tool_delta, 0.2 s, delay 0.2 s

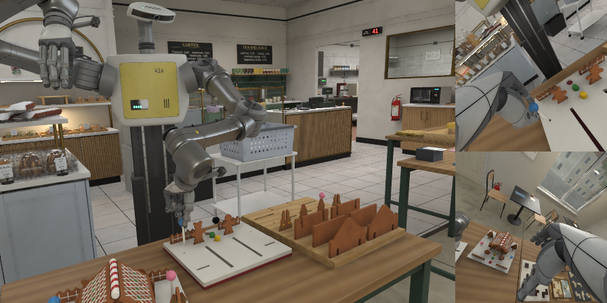R -389 -25 822, 0 100 0, 23 0 -97, 104, tips 9 -10 133, 25 112 135, 7 113 135, -11 113 131. L -145 373 911, -3 100 4, 57 5 -82, 8, tips 16 -34 134, 17 -70 135, 7 -49 68, -11 -46 60. Base. Camera 1298, -1 19 98, 100 4 0

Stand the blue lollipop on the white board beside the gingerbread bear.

R499500500 L498504512510504500492t499493499i501508498m500500500r500501500 B500500500
